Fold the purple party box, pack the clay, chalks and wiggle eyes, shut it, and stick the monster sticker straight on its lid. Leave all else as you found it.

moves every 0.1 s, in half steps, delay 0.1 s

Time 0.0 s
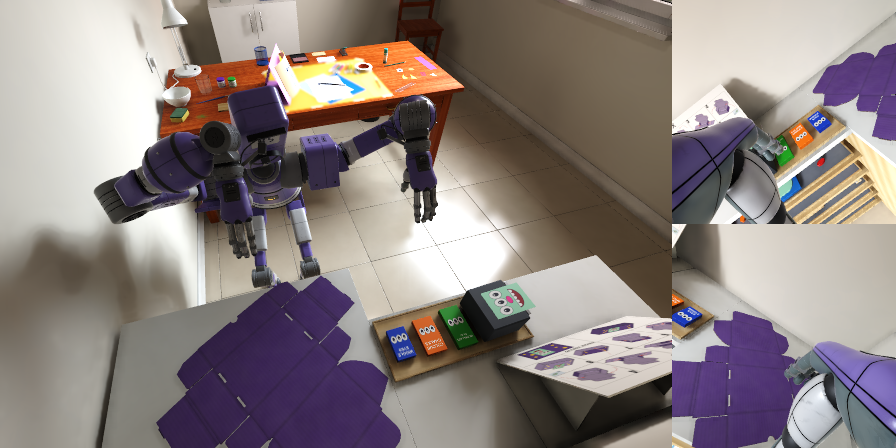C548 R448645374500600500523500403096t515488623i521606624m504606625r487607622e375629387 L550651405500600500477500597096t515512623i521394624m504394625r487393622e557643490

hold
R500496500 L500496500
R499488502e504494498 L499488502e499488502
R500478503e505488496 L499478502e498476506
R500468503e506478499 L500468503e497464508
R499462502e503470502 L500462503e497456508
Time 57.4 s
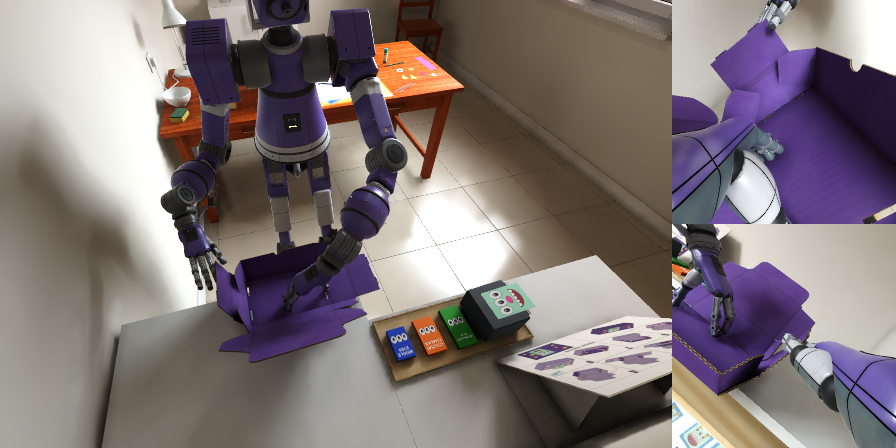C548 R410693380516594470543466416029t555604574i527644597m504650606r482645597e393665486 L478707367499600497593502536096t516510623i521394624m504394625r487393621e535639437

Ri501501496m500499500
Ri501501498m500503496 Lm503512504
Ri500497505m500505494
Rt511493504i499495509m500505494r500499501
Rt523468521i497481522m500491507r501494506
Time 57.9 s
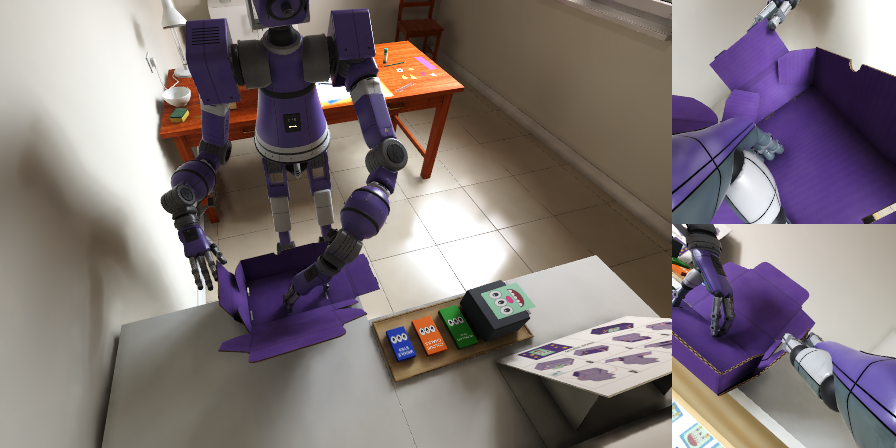C548 R410693380516594470543466416030t555604574i527647590m504650607r482645597e393665486 L478707367499600497593502536096t515509622i521394624m504393625r487393621e535639437

Rt515438538i495470526m500475516r503486513
Rt480414546i496465524m500463517r504473520
Rt442413531i497478513m500467509r504473517
Ri499488506m500481503r503478511
Rt470470499i500494502r501487505
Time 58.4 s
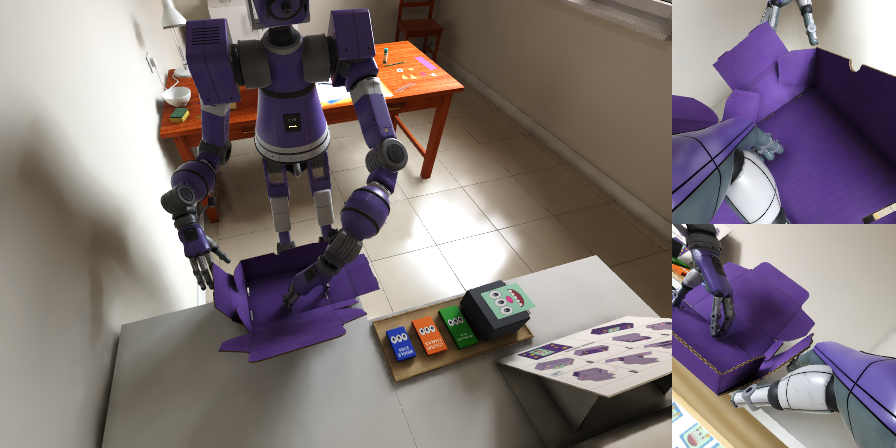C548 R410693380516594469543466416079t552518624i521610622m504614625r486620617e393665486 L478707367499600497593502536096t515509622i521394624m504393625r487393621e535639437

Rt488489497i500495502m500498500
Rt494496499
Rr500499500
Lm503513503
Ri500501500
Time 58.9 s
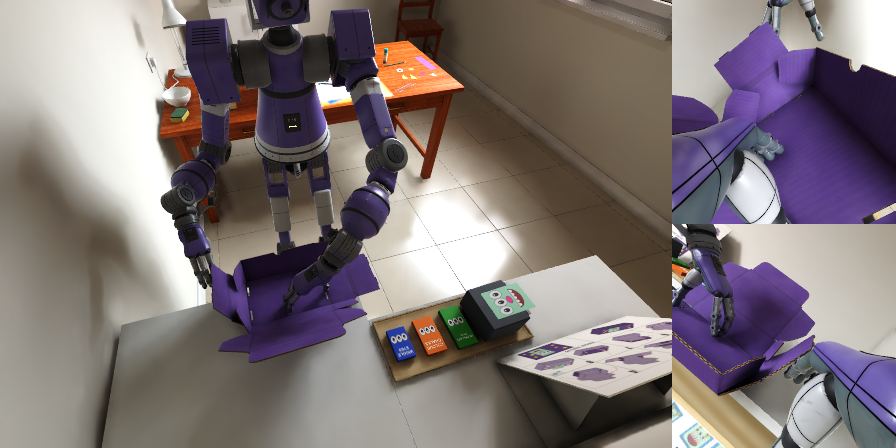C548 R410693380516594469543466416096t516488623i521604625m504607625r487607622e393665486 L478707367499600497593502536096t515509622i521394624m504393625r487393621e535639437

hold
Ri501502499
R500502497e466488502
Ri501503499e426472503
Ri501505498e408460500
Ri500506498e413454493
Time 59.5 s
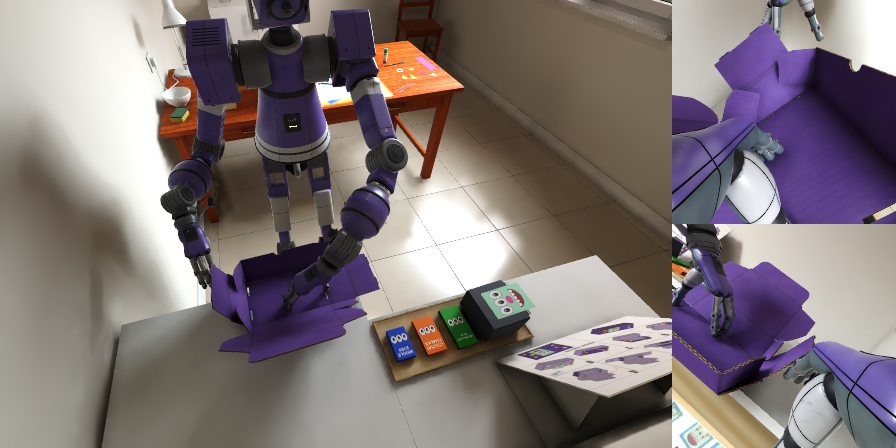C548 R410693380516594470543466416096t515488623i521601626m504607625r487607622e385662487 L478707367499600497593502536096t515509622i521394624m504393625r487393621e535639437

Ri500506498e418450487
Ri500506498e424448482
Re432448477 Lm504513503
Re440448473
Re449450472
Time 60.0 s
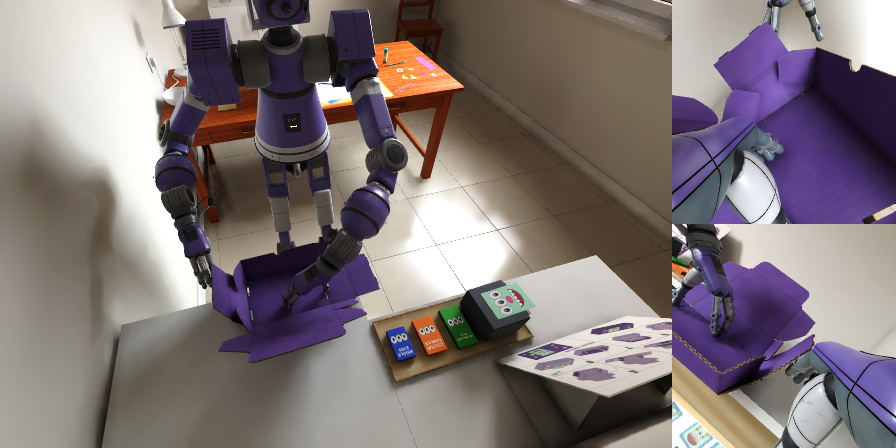C548 R409693380516594469543466416096t515488623i521608623m504607625r487607622e364649483 L478707367499600497593502536096t515509622i521394624m504394625r487393621e535639437

R501502498e457454471
Ri500499500e464458471
Re470462473
Re473462473
Ri501500500e477464473
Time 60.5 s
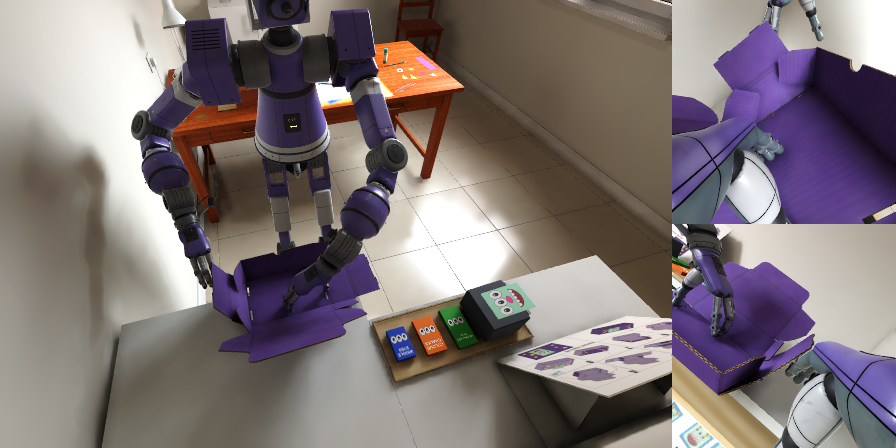C548 R410693380516594469543466416096t515488623i521607624m504607625r487607622e353637475 L478707367499600497593502536096t516510622i521394624m504394625r487393621e535639437

Re482468474
Ri500499500e483470475
R510500503493508500500e504508508
R530494510474526498500i500499500e554582575
R542490514464538498500i500498501e605626617
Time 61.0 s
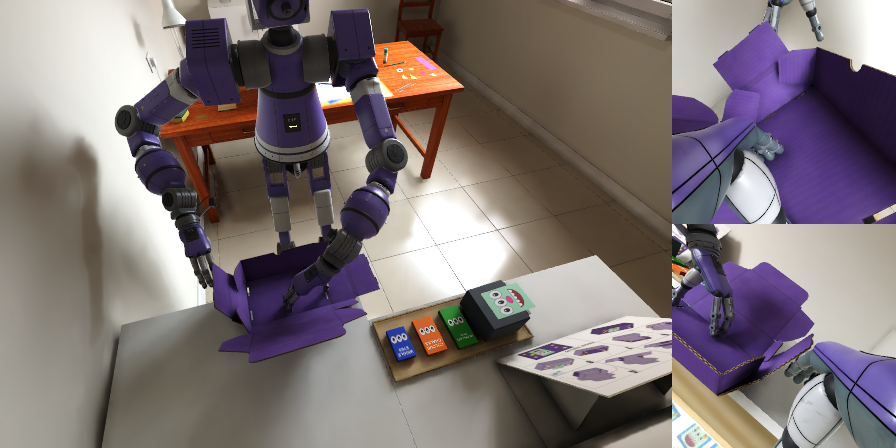C548 R410693380515593467541463416096t515488623i521606624m504607625r487607622e349631471 L478707367499600497593502536096t516510622i521394624m504394625r487393621e535639437

R544490515467540501500i500496502e642624617
R548494513473538503500i500495502e663604600
R551500512482536504500i500497501e657576573
R550500507491530506500i501498500e632548540 Lm503512504
R545496493496524505500e598534508
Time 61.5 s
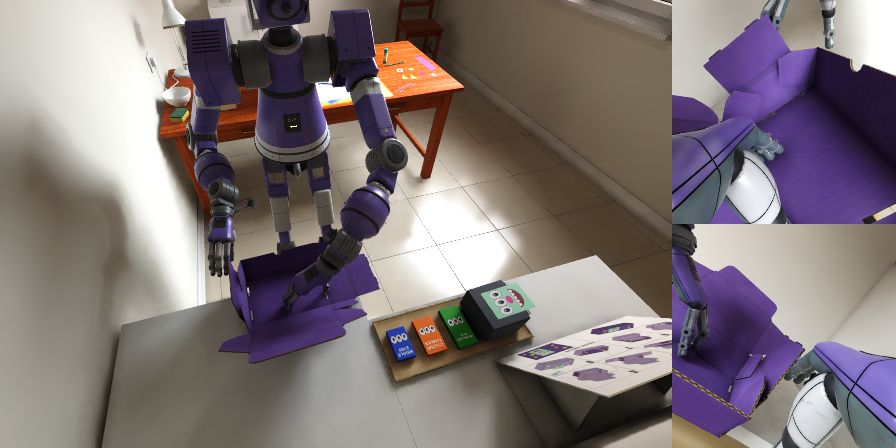C548 R421691383500581442515442420096t515488623i521602625m504607625r487607622e384659497 L478707367499600497593502536096t515510622i521394624m504394625r487393621e535639437

R538492476500516503500e550524472
R530488460506512502500i500498501e515520442
R520486453512506501500i500497501e501516431
R520488453514500501500i500496501 Lm503513503
R526490457514494501500i500499500
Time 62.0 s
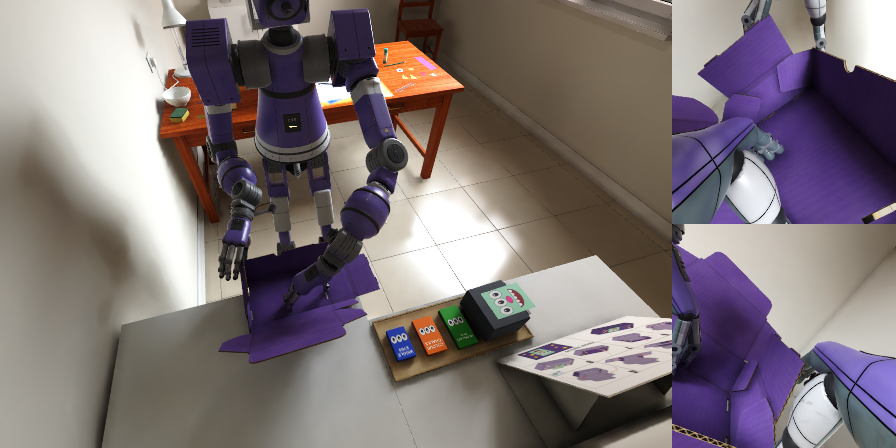C548 R431687377488581443502443418096t515487623i521598626m504607625r487607622e398666489 L478707367499600497593502536096t515509622i521394624m504393625r487393621e535639437

R535492469516488502500
R541500481522480504500t502502501i500500501 Lt501499500
R542512486529470504500
R535518489526470502500t504504502i502500500
R520512493514482501500t505506502i503502499
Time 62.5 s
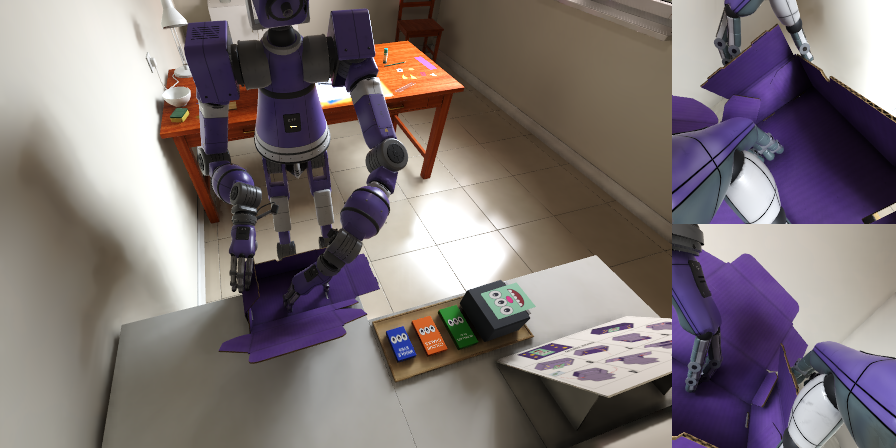C548 R439686371491589456513457411096t512484621i519597627m504607625r487607622e394666471 L478707367499600497593502536096t515509622i521394624m504393625r487393621e535639437

R510508497t505507503i503504499
Ri503503499
Rt505507502i504502499
Rt505508503i504500500 Lm504513503
hold
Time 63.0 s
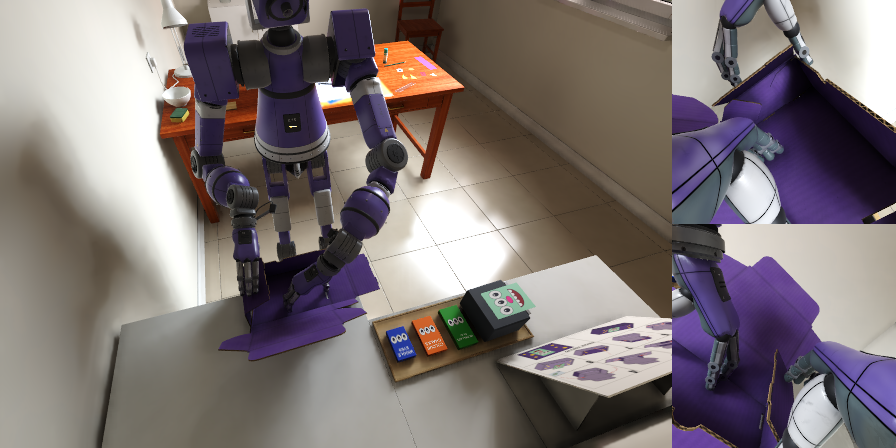C548 R442688370495593463523465409096t514485622i519600625m504607625r487607622e392665467 L478707367499600497593502536096t515509622i521394624m504394625r487393621e535639437

Rt504508503i503498501
Ri502497501
Rt504509503
Ri502496501
Rt504510503i502495501 Lt500495503i500501501m503511503r500501500
L508518516510502490500t500485503i500506501m501510501r500507500
Ri502495501 L508488516508502493500t500481502i500511501m501513500r500512500
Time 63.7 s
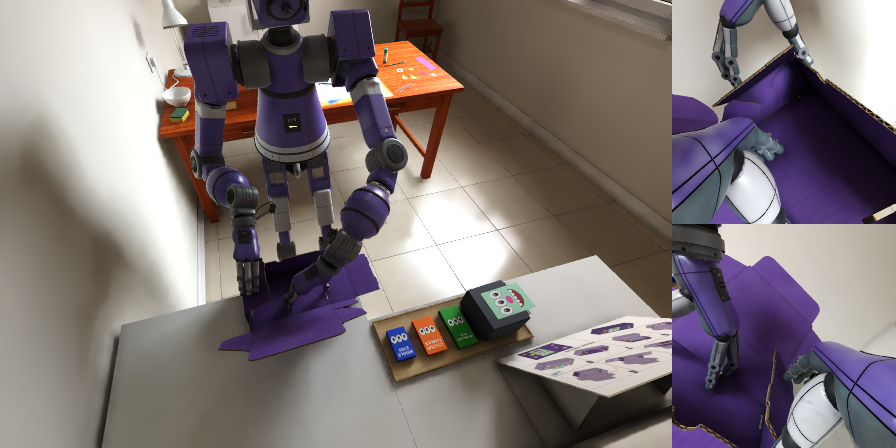C548 R442688370495593463523465409096t515486622i521599626m504607625r487607622e392665467 L478707367499600497593502536096t515510622i521395624m504394625r487393621e535639437

Rt504511503i502494501 L509454512508500499500t501487500i500514500m501513500r500512500e530476497
Ri500494502 L509424504509494504500t500492499i500512500m500509499r500512500e536464494
Rt500505501i500493502 L520418510516482509500t500491500i500512500m500510500r500512500
Rt499503500 L530424517527468515500t500487500i500513500m500512500r500512500
Rt498501500i499493501 L539428518535458520500t500488500i500512500m500512500r500512500
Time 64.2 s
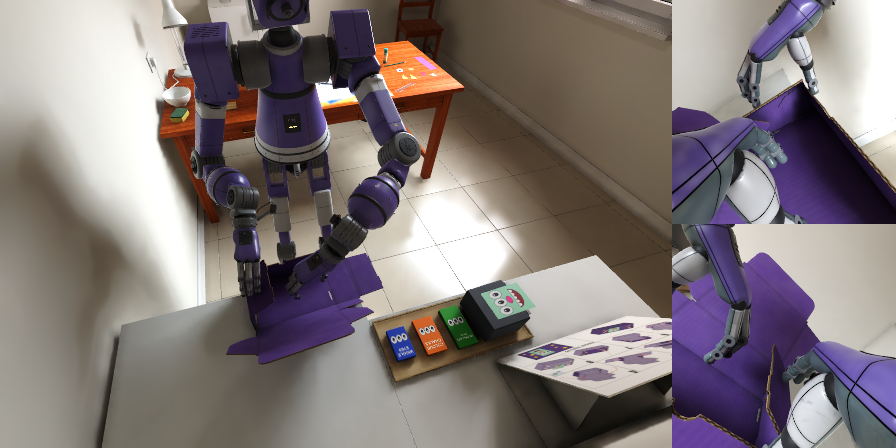C548 R443688370495593463523465409095t519493625i522598626m504607625r487607622e392665467 L481695370497600503592502540067t515491624i521411625m504408625r488409622e545634437

Rt497500500i499494501 L544432518537454524500i500511500m500512500r500512500
Rt497499500i499495501 L545446503534454525500t500498500i500505500m500511500r500505500
Rt497499499i499495501 L543456485532452524500t500499500i500504500m500505500r500505500
Rt498499499 L542466466531448525500t500501500i500501500m499500500
Rt498499499i499496501 L542474454527448525500t501488497i500508498m500502499
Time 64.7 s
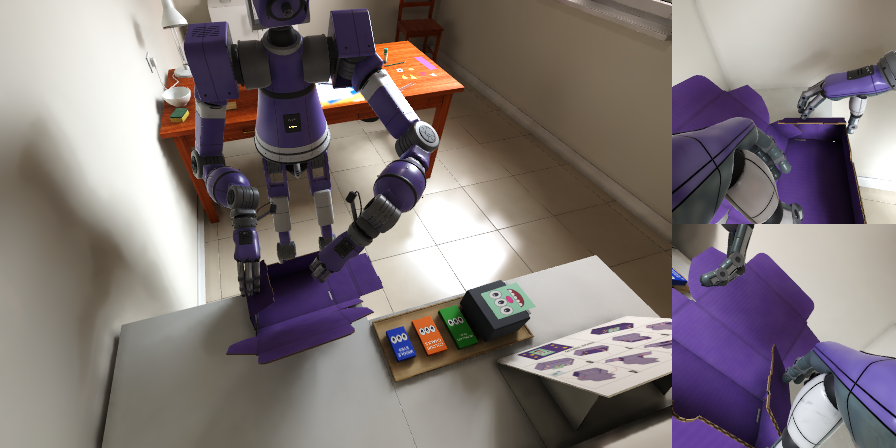C548 R443688370495593463523465409096t516491624i521597627m504607625r487607622e392665467 L492675373467591527564500577036t515478624i521427625m504427625r488425622e557630443

L543478448525448523500t500501500i500501500m500501500e508490499
Rt499502500i500497500 L543476448525448523500t500493499i500503500m500503500
Ri501498500 L542476449527446525500t499505501i500497501m500501500
Rt500502500 L541476448527446525500m500501500
Ri501496501 L541476448525448523500
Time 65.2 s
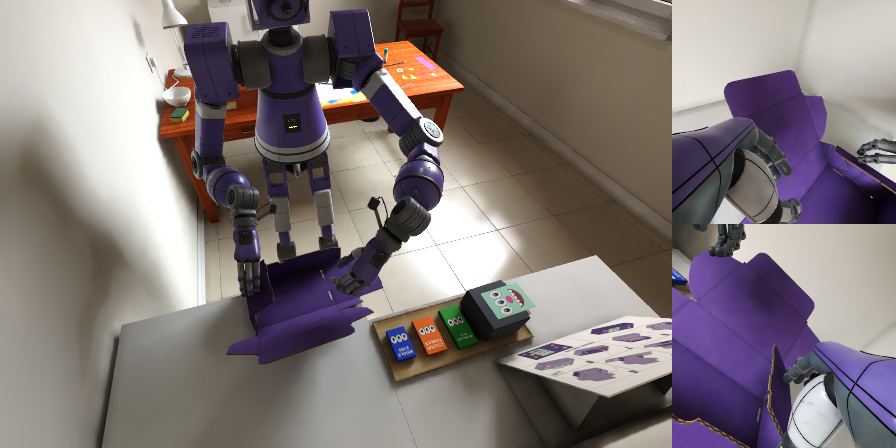C548 R443688370495593463523465409096t515491623i520597626m504607625r487607622e392665467 L502666359435572523520488597028t515473624i521431625m504429625r488428622e559628443

L538476451525448523500i500499500
Rt500501500 L538478451525446523500
Ri500496501 L541476451525446523500
L534486450522454521500
Rt501501501 L529500447520460517500
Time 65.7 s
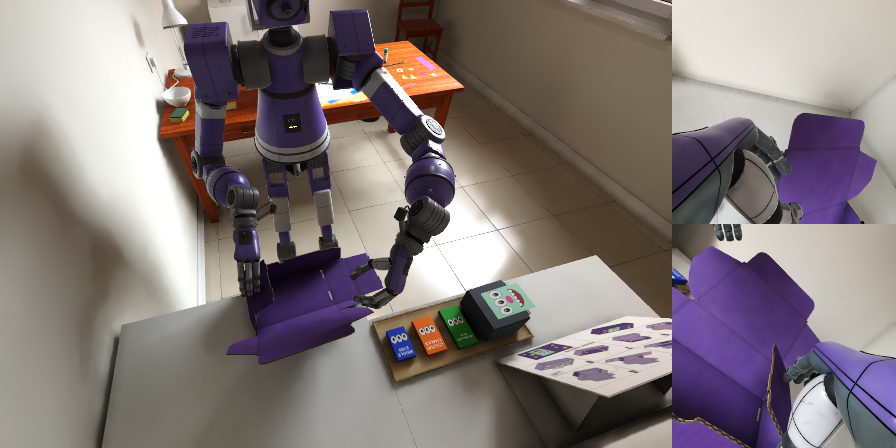C548 R443688370495593463523465409096t515491623i521598626m504607625r487607622e392665467 L512659346415553502481466592033t515477624i521429625m504429625r488428622e559625442

Ri500497500 L520520443513472512500
L510540443
Ri500497501 L503540455502496501500
Ri500497501 L499522482
Rt500502500
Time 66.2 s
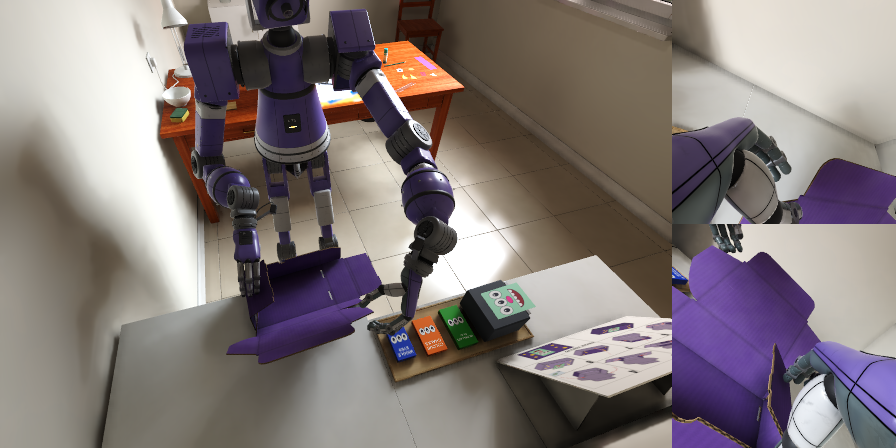C548 R443688370495593463523465409096t516490623i521598626m504607625r487607622e392665467 L518663329411543486464451579033t515477624i521429625m504429625r488428622e546622431

hold
hold
hold
hold
L500504500
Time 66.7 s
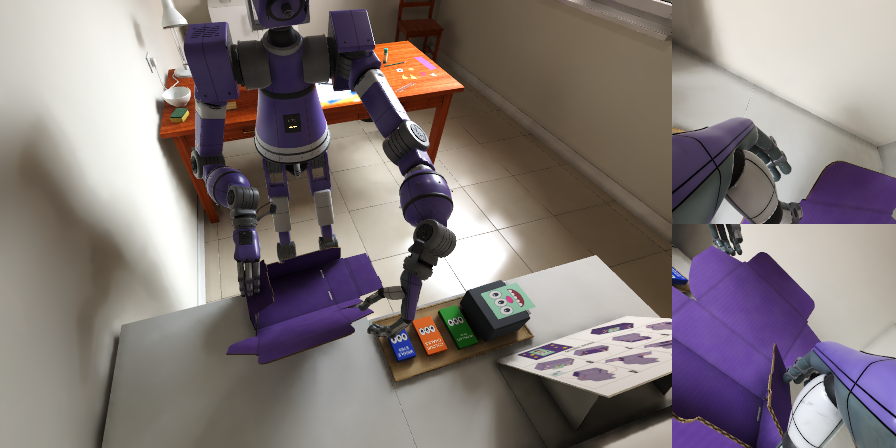C548 R443688370495593463523465409096t516491623i520598626m504607625r487607622e392665467 L518664329411543485463452579033t515477624i521429625m504429625r488428622e545622430

Ri501496501
hold
hold
Ri501497500
hold
Ri500497501
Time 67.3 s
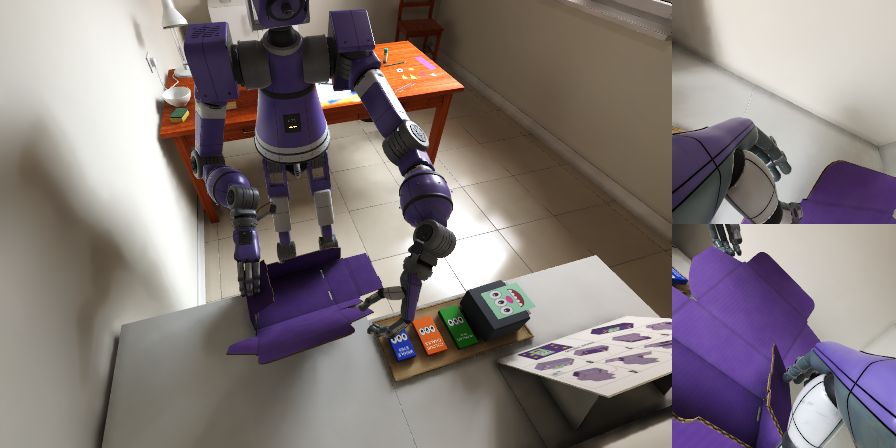C548 R443688370495593463523465409096t516491623i521598626m504607625r487607622e392665467 L517664329411543485463452579033t515477624i521429625m504429625r488428622e545622430

Ri500497501
Ri500496501
hold
Ri500495501
Ri500496501
hold
hold
Ri500495501
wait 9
Ri500496501
hold
hold
Ri500497500
hold
Ri500497501
Ri500494502
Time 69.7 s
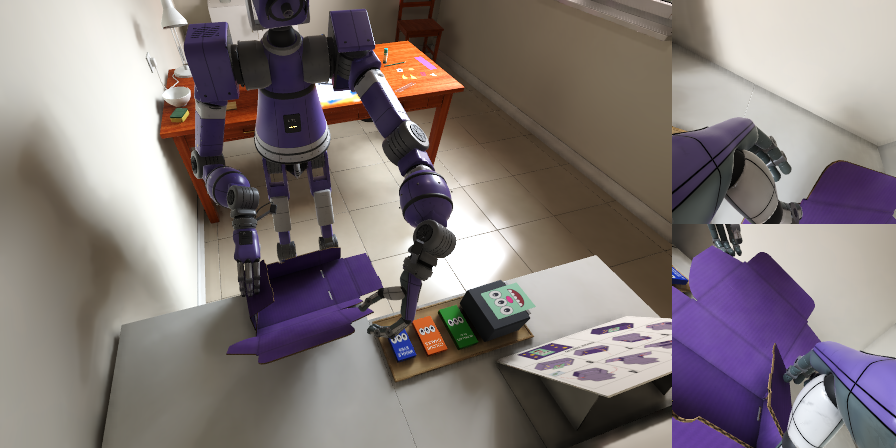C548 R443688370495593463523465409096t516491623i520598626m504607625r487607622e392665467 L517664329411543485463452579033t515477624i521429625m504429625r488428622e545622430

hold
Ri501496500
Ri501498500 L494506498
Ri501499500 L477516501500496500500
Ri500496501 L463526503500494500500
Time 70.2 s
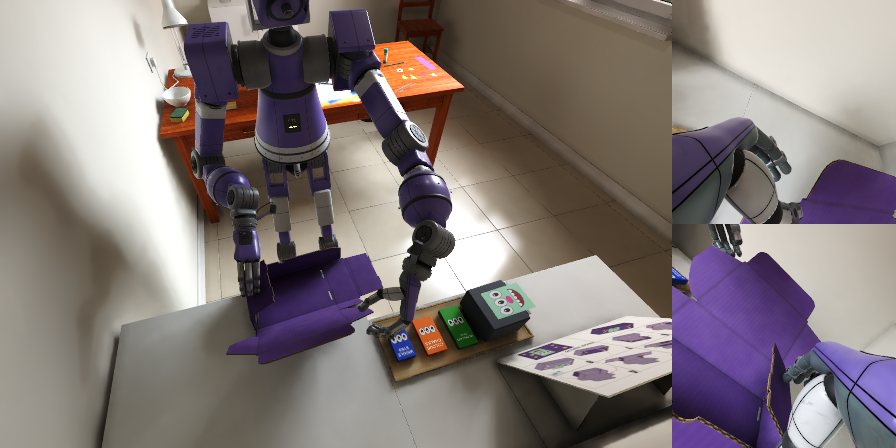C548 R443688370495593463523465409096t516491623i521598626m504607625r487607622e392665467 L517664329411543485463452579033t515477624i521429625m504429625r488428622e545622430

L458526504e498516509
Ri500496501 L454522501500498500500e495510504
L454520501e489510502
L462518502
L478508499
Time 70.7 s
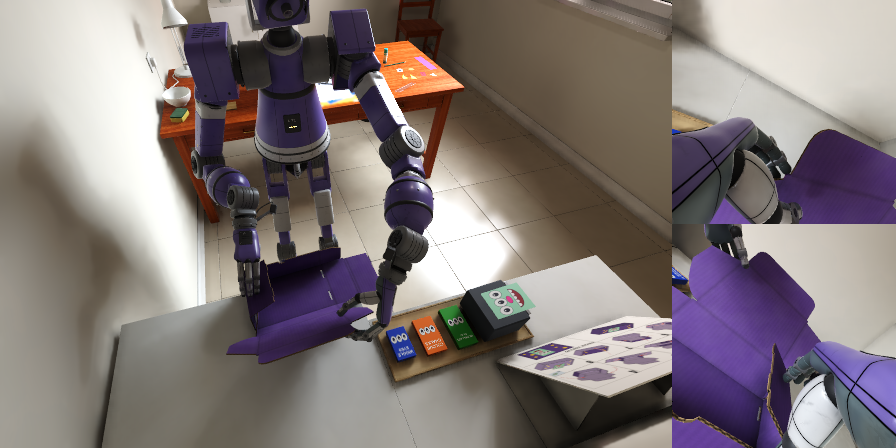C548 R443688370495593463523465409096t516491623i521598626m504607625r487607622e392665467 L504671330412543482461452578033t515477624i521429625m504429625r488428622e543627432

L496504499
Ri501497501
hold
Ri501498500
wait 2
Ri500496501
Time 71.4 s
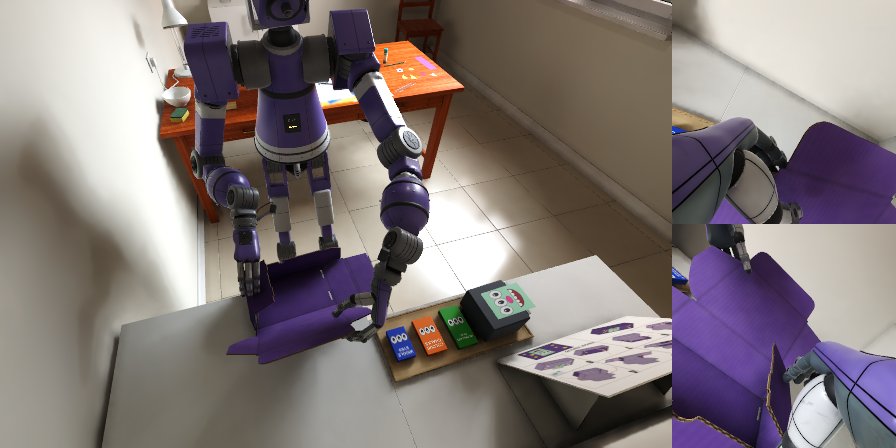C548 R443688370495593463523465409096t516491623i521598626m504607625r487607622e392665467 L503672330412543482461452578033t515477624i521429625m504429625r488428622e542627432

Ri500495502
Ri500494502
Ri500497500 L501500498
Ri500498500
Ri500500499 Lt500497500i500503500m500503500r500503500
Ri500499500 Lt500496500i500504500m500504500r500505500
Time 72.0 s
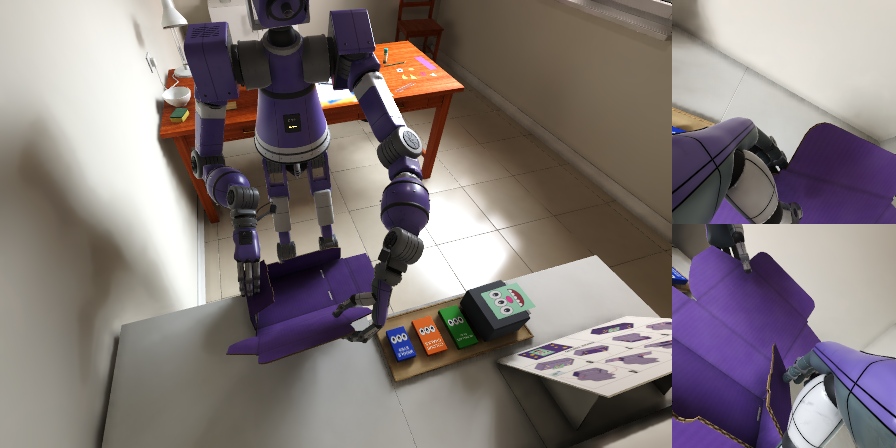C548 R443688370495593463523465409096t516491623i521598626m504607625r487607622e392665467 L503672329412543482461452578033t515477624i521429625m504429625r488428622e542627432

Lt500496500i500504500m500504500r500505500
Ri500497501 L500500500t500496500i500504500m500504500r500505500
Lt500497500i500504500m500504500r500505500
Ri501496501 Lt500497500i500504500m500504500r500505500
Ri501496501 Lt500497500i500505500m500504500r500505500
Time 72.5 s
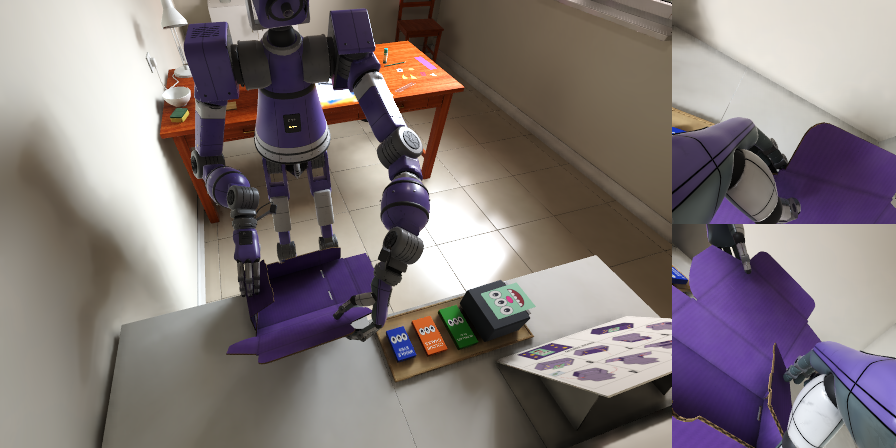C548 R443688370495593463523465409096t516491623i520599626m504607625r487607622e392665467 L503672329412543482461452578023t515472624i521434625m504434625r488434622e542627432

Ri501495501 Lt500496500i500505500m500504500r500505500
Li500505500m500504500r500505500
Lt500496500i500505500m500505500r500505500
Ri500495501 Lt500496500i500505500m500505500r500505500
L500500500t500496500i500505500m500505500r500505500
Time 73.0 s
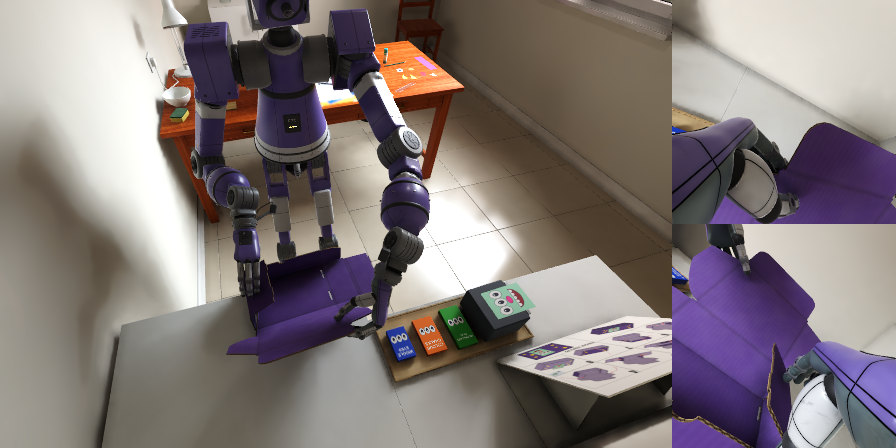C548 R443688370495593463523465409096t516491623i521598626m504607625r487607622e392665467 L503672330412543482461452578011t515467624i521442625m504441625r488443622e542627432

Ri500494501 Lt500496500i500505500m500505500r500505500
Lt500496500i500505500m500505500
Lt500496500i500501500
Lt500493498i499505498m500501499r500504500
Ri500494501 Lt502482493i499511495m500503498
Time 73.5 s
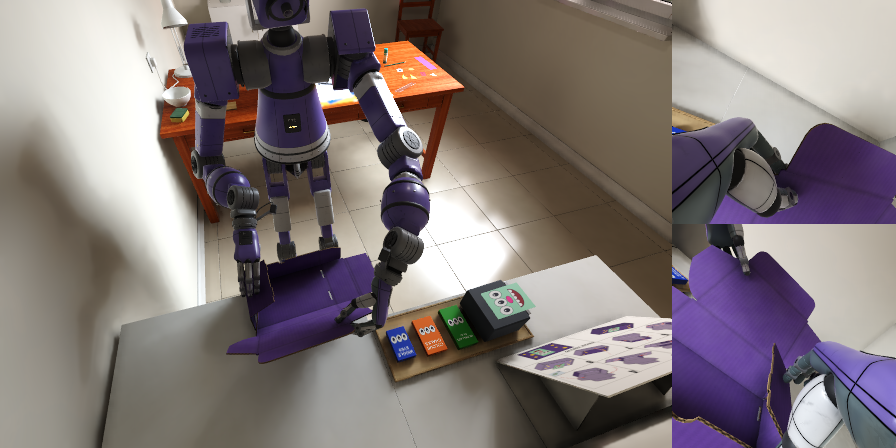C548 R443688370495593463523465409096t516491623i521597626m504607625r487607622e392665467 L503672330412543482461452578000t515463625i521447626m504448626r488449622e542627432

Lt503472486i498518491m500507495r501505498
L498498503498500499500t504472486r501506497
L493486520489502495500t503471486i497519491m501508496
L487474538483504493500
Rt499501500 L484470548482506491500
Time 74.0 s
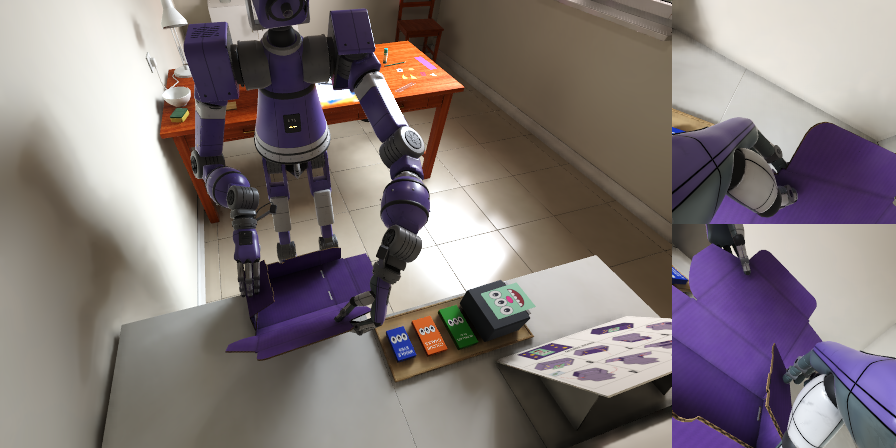C548 R443688370495593463523465409096t516491623i520597626m504607625r487607622e392665467 L502671331412545481460455580000t516461624i523448625m503449624r487451622e546628434

L482474549482506491500
Rt500501500i501495501 L479476549482506491500
L477480552480508493500r502507497
L478484553480508493500
L478490553482506491500
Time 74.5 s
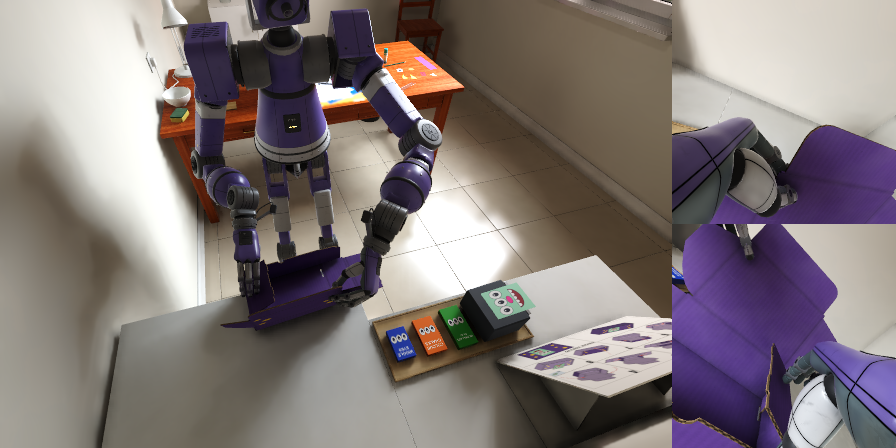C548 R443688370495593463523465409096t515491623i521596626m504607625r487607622e392665467 L498663344415548477461475589000t515461624i522449625m504449625r487450623e559631446

Rt501501500 L478494553482506491500
L477498552480508493500i497516492r501509495
L477502555480508493500
L479504549483506493500
L487504528
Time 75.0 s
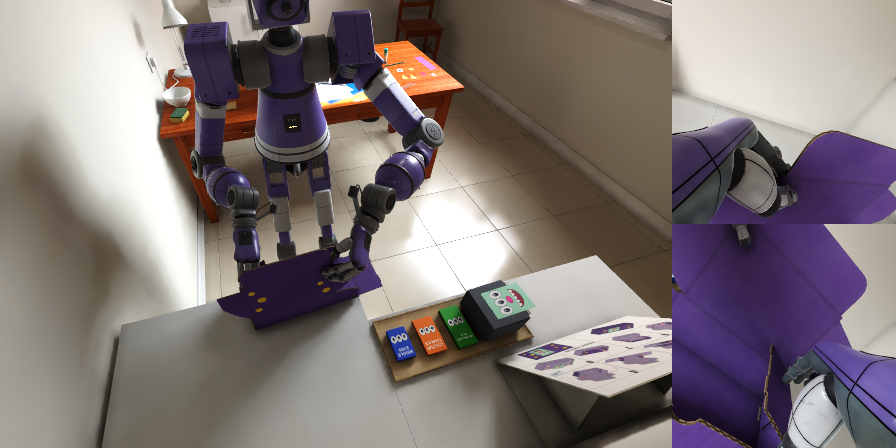C548 R443688370495593463523465409096t515491622i521596626m504607625r487607622e392665467 L493661359418549472466496594000t515462624i523450625m504449625r486449623e564637459

Rt502501500 L494504508
L496504499502500501500i497515493m500506497r503510495
Rt503501500
hold
L497506498
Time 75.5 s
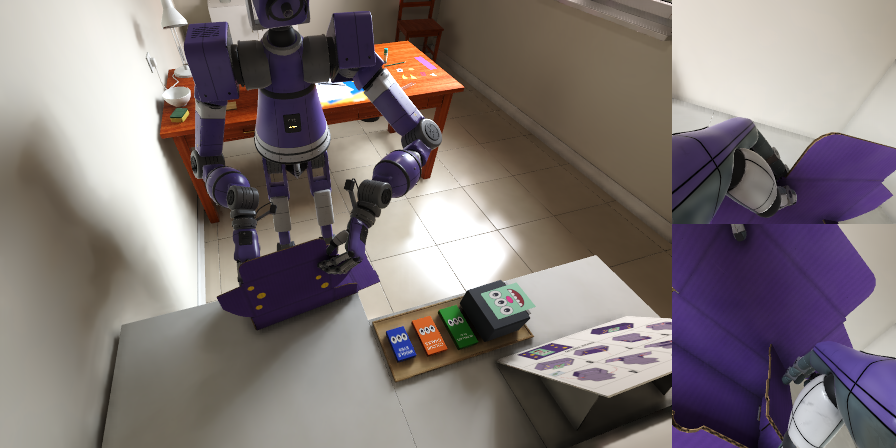C548 R443688370495593463523465409095t514490622i521595627m504607625r487607622e392665467 L491661363418550471467501594000t514462624i520450625m504449625r486449622e564639463

Rt503501501
hold
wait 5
R504508498502492504500t501502500
R508518499503484510500i500497501
R508522499503486512500
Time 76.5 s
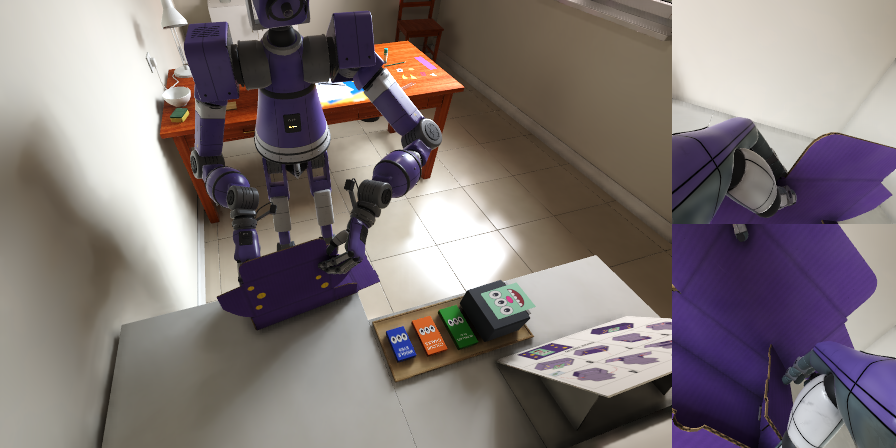C548 R443689370494593464526466410096t516490623i520595627m504607625r487607622e391665466 L491661363418549471467501594000t514462624i517450625m504449625r487449622e564639462

R507522498504490515500
R507522498504494515500t500501500i502499500
R504522498505500514500
R501516498i502501500
R501506498
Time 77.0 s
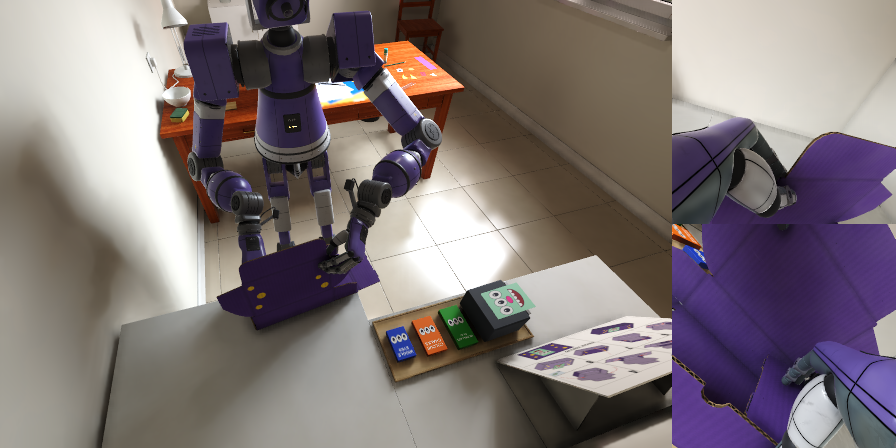C548 R444694370486593466536473411095t517491622i520594627m504607625r487607622e392665463 L491661363418549471467501594000t514462624i517450625m504449625r487449622e564639462

Ri501501500
Ri501501500
Lt503470486m501505498
hold
Ri500502499
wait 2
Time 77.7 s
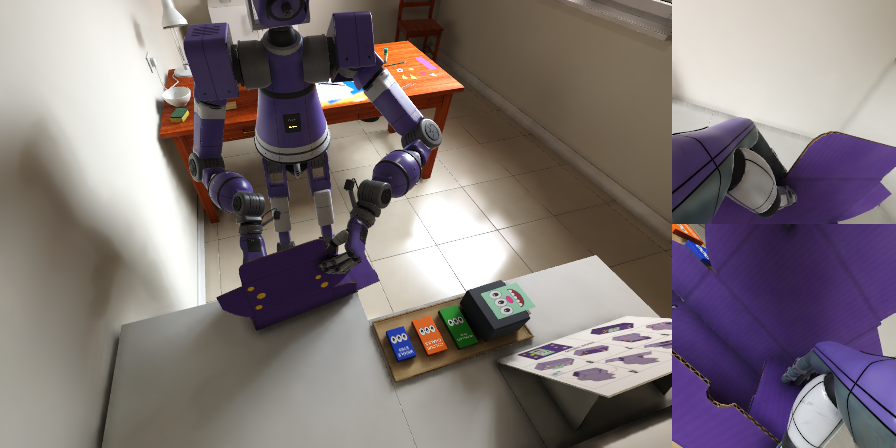C548 R444695370484593466536474411096t516491622i521596627m504607625r487607622e392665463 L491661363418549471467501594000t514462624i517450625m504449625r487450622e564639462

Rt501501500i500500501
hold
hold
Ri501501499
Ri501503498
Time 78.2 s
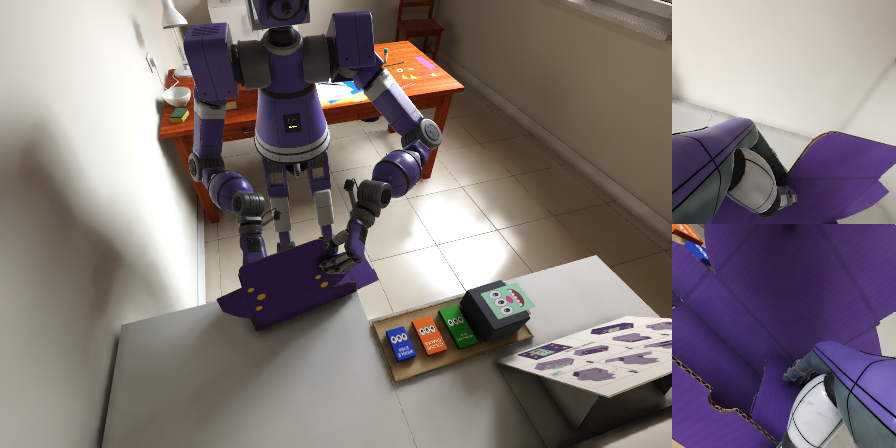C548 R444695370484593466536474411096t516491622i521598627m504607625r487607622e392665463 L491661363418549471467501594000t514462624i517450625m504449625r487450622e564640462

Ri501505498
Ri501507497 Lt502477490i502513494m500504498r502507496
Ri501508497 L500506500503496500500t501492497i501504498m500501499r501503499
Ri501509496 L500506503504494501500t500501500i500499500m500499500r500499500e498504503
Ri501509496 L499504504507492500500t500501500i500498500m500498500
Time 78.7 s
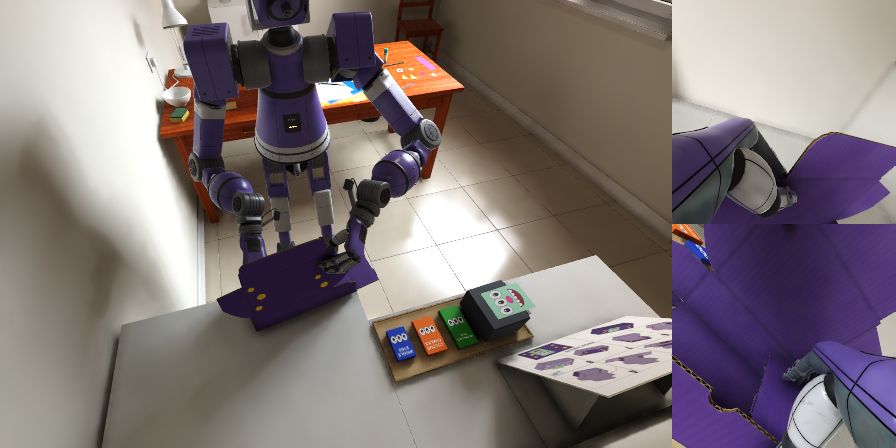C548 R444695370484593466536474411096t516491622i521600626m504607625r487607622e392665463 L491661363418549470466501594000t514463624i517450625m504449625r487449622e564640463

Ri500509496 L502500504507492500500t500501500i499498500m500498500r500498500
Rt499498501 L515492511503494500500t500501500i499498500m500497500r500498500
Rt499497501i500507497 L530482517500496500500t500505499i499493500m500493500r500497498
Ri500505498 L551468525496498499500t500510500i500488501m500489501r500488499
Ri500501500m500499501 L565460533494500498500t501514500i502484501m500485501r501485499
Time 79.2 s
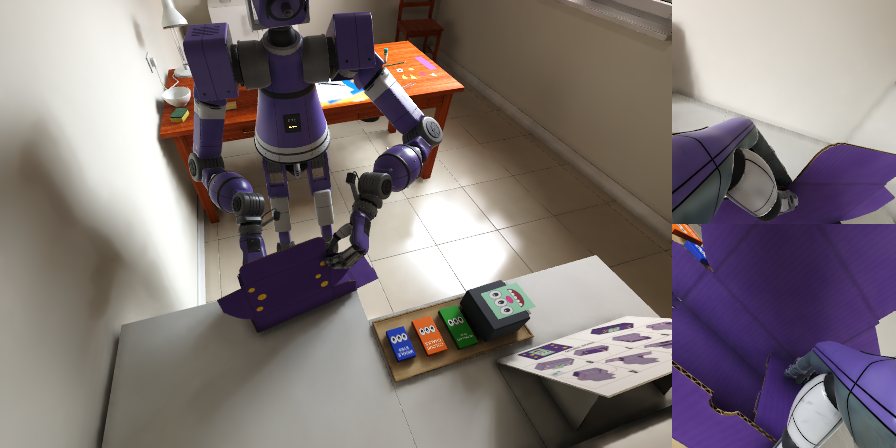C548 R444695370484593466536474411096t516488623i521606624m504608625r487607622e392665463 L495658367420550467461498592009t514467624i516444625m504443625r487445622e566640466

Rt499500500m500498501 L568456540492500497500t501516500i502484500m500483500r501484500
Ri500499500m500497501 L559460548492502497500t501517500i502484500m500483500r501484500
L538476563498506493500t500518500i503480500m500484500r500481500
Rt500501500m501496501 L514494575501512488500t500519500i503479500m500482500r500484501
R500502500502500501500 L492522571507524480500t500515501i502480500m500481500r500481499
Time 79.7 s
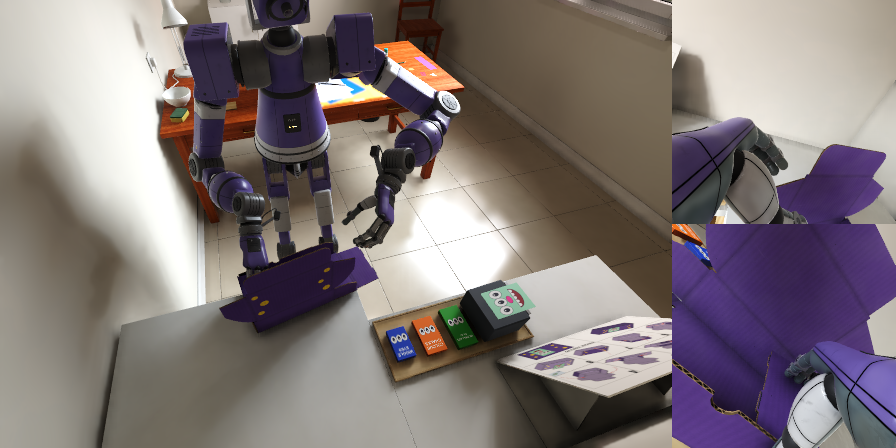C548 R444695370485593466536473411096t515487623i521606624m504608625r487607622e392665463 L510649381422552466463505593060t515492624i520417626m504417626r487417622e579627481

L478544561511536471500t500515499i501483499m500480500r500479499
Rm501496501 L471552546512542464500t500512499i500488499m500486500r500484499
Rm501495500 L468552531510546463500r500491500
Rm501495500 L459542512503550462500r500497500
L455532497494550464500
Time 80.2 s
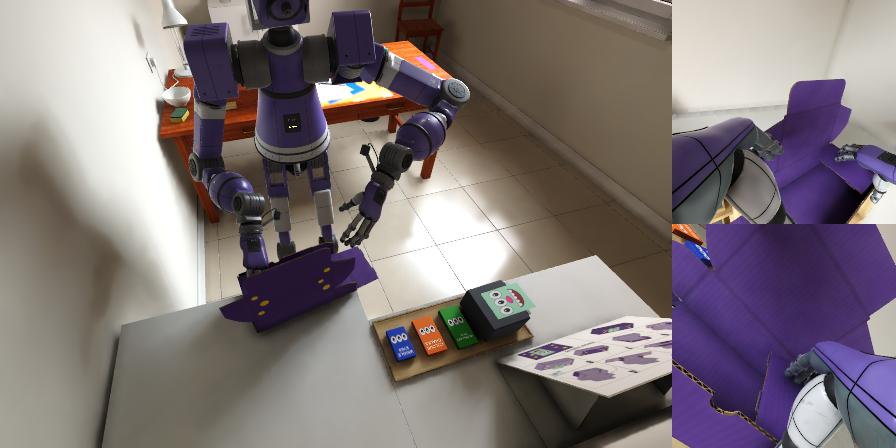C548 R444695370484593466537474411096t515488623i521606624m504607625r487607622e392665463 L504661395435576498500503600096t515512623i521396625m504394626r487394622e583618480

Rm500496501 L452528487490550466500
L450526483490550466500e468504419
L451524482490550466500
L453524480488550466500
L452526477485550469500
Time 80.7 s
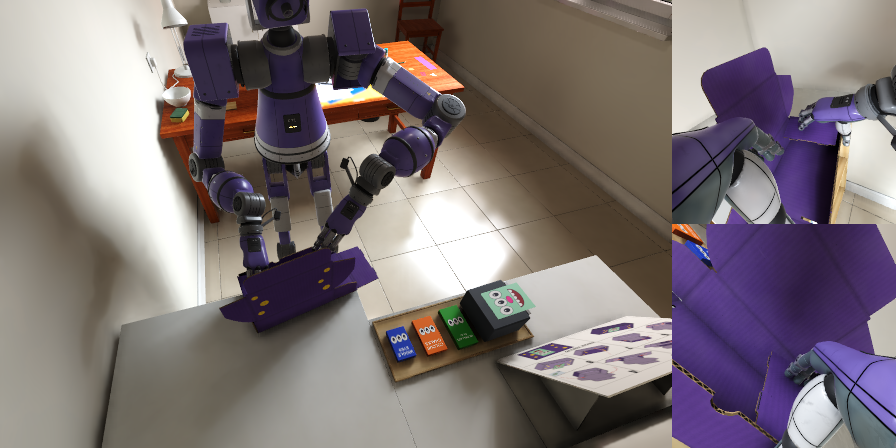C548 R444695370484593466537474411096t515488623i521606624m504606625r487607622e392665463 L492669392466593515547503588096t515512623i521396625m504394626r487393622e576619459

Rm500496501 L451528472483552473500
L453530463481550476500
L454536454478552479500
L464552451479548485500
Rm500496501 L474560454481540489500
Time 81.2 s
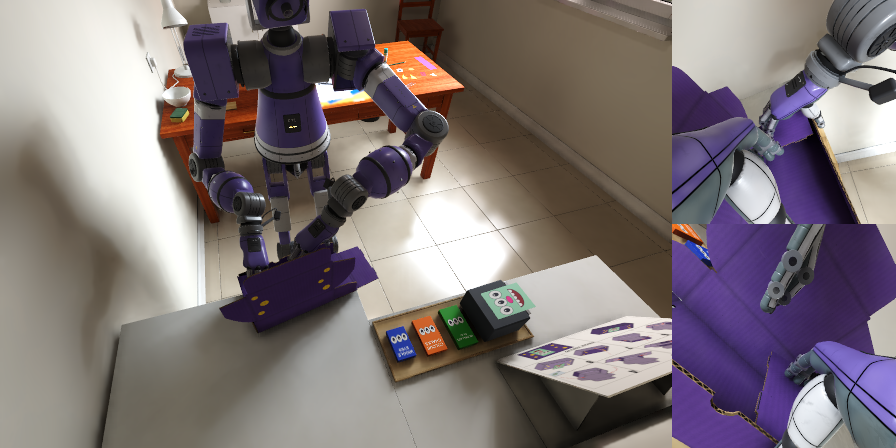C548 R444695370484593466537474411096t515488623i521606624m504606625r487607622e392665463 L480679382495600507584501555096t515512623i521396625m504394626r487393622e560621441

L487540473488524493500
hold
L500500500
Rm500496501
hold
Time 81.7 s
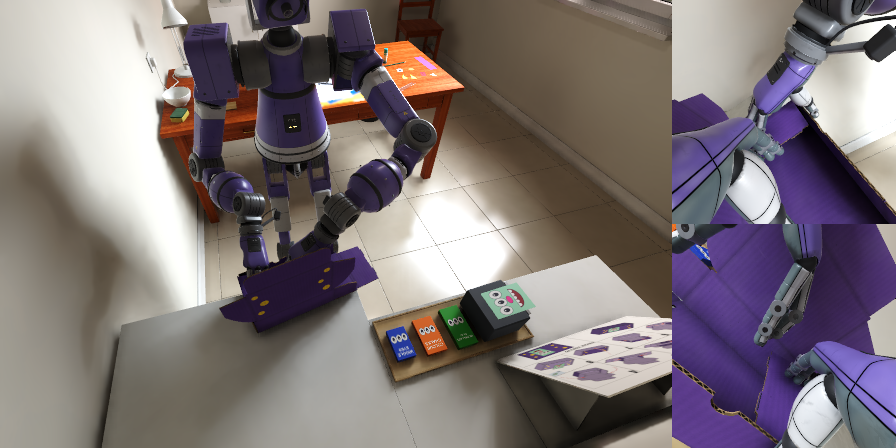C548 R444695370484593466537474411096t515488623i521606624m504606625r487607622e392665463 L478686377499600500591500542096t515512623i521396625m504394626r487393622e552624436

hold
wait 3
L499540494500496500500
L498578489500492500500e474530501
L497584490501492498500
L498570493
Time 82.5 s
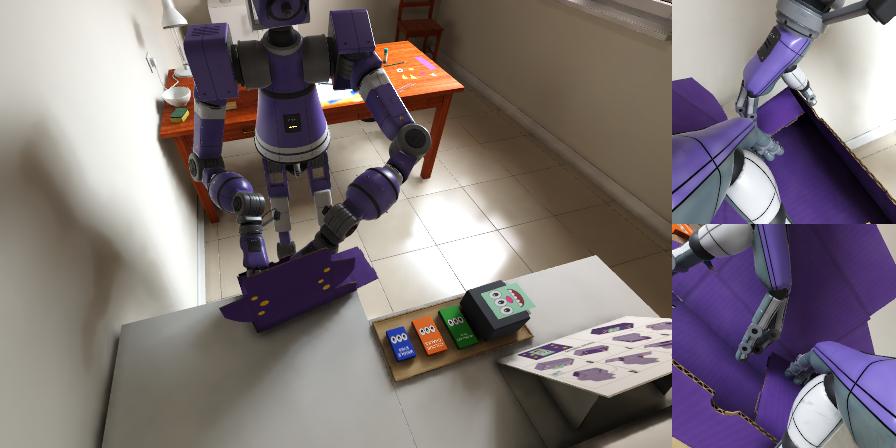C548 R444695370484593466537474411096t515488623i521606624m504606625r487607622e392665463 L477694376499600500590500545096t515512623i521396625m504394626r487393622e549628436

Rm500497501 L500558497500498497500
L501544498501500496500
L500538500501500496500
R498504499 L502542504503500492500
L504542505m499497501
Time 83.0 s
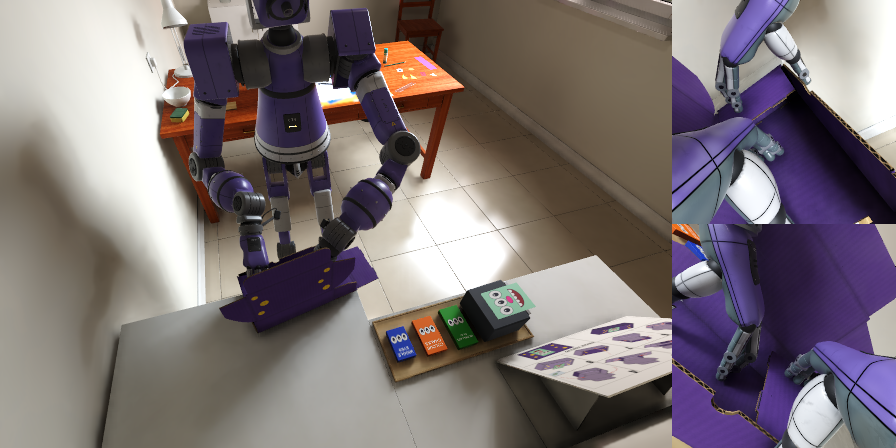C548 R444695370484593466537474411096t515488623i521606624m504607626r487607622e392664463 L477707374500600499589501547096t515512623i521396625m505396624r487393622e543633436

hold
Li500497499
Lt500498501m498496503
Rm501495500 Li500496499
Lm498495504
